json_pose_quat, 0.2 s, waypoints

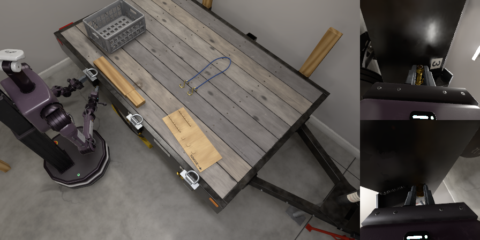R 438 143 637, 68 71 -18, -25 -1 -97, 18. L 437 305 632, 92 -17 35, -36 0 93, 18. Base. Camera 83 -1109 2246, 35 33 -88, 73 -68 4
{"right": {"position": [0.438, 0.143, 0.637], "rotation": [0.613, -0.683, 0.348, -0.188], "gripper": 0.018}, "left": {"position": [0.437, 0.305, 0.632], "rotation": [0.615, 0.448, 0.350, 0.546], "gripper": 0.018}, "base": [0.000, 0.000, 0.000]}

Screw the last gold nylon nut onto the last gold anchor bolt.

{"right": {"position": [0.438, 0.143, 0.638], "rotation": [0.591, -0.690, 0.396, -0.132], "gripper": 0.000}, "left": {"rotation": [0.652, 0.387, 0.279, 0.589], "gripper": 0.000}}
